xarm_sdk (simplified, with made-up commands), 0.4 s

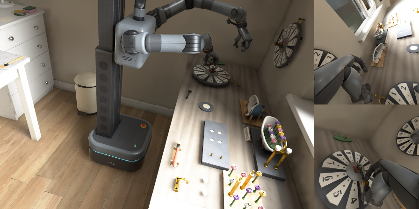R 523 205 877, 0 -1 -100, 84 54 0, 4, tips 17 31 108, 25 58 110, 6 45 64, -14 43 56. L 680 217 1033, 1 0 -100, -70 71 -1, 19, tips 17 -22 107, 26 -71 109, 6 -44 74, -13 -40 66. Base. Camera 391 -1237 1530, -10 79 -60, 96 23 15
right.set_servo_cartesian([523.2, 205.2, 877.3, -179.7, 0.4, 123.0])
right.set_gripper_position(32)
right.move_thumb(16.9, 31.0, 107.7)
right.move_index(24.9, 57.6, 109.7)
right.move_middle(5.6, 44.6, 63.5)
right.move_ring(-13.6, 42.8, 56.4)
left.set_servo_cartesian([680.3, 216.7, 1032.9, -179.6, 0.1, -135.2])
left.set_gripper_position(171)
left.move_thumb(17.2, -21.7, 107.4)
left.move_index(26.2, -71.5, 109.0)
left.move_middle(5.6, -43.6, 74.4)
left.move_ring(-13.1, -40.5, 66.3)
base.move(0.0, 0.0, 0.0)

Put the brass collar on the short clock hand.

right.set_servo_cartesian([567.5, 269.2, 871.0, -180.1, 0.2, 131.7])
right.set_gripper_position(2)
right.move_thumb(18.1, 35.4, 106.2)
right.move_index(24.9, 52.1, 107.0)
right.move_middle(5.6, 44.7, 63.6)
right.move_ring(-13.4, 42.9, 56.4)
left.set_servo_cartesian([680.5, 216.7, 1032.7, -179.6, 0.0, -135.2])
left.set_gripper_position(177)
left.move_thumb(17.1, -21.8, 107.5)
left.move_index(26.2, -71.8, 109.1)
left.move_middle(5.6, -44.0, 74.2)
left.move_ring(-13.2, -40.5, 66.4)
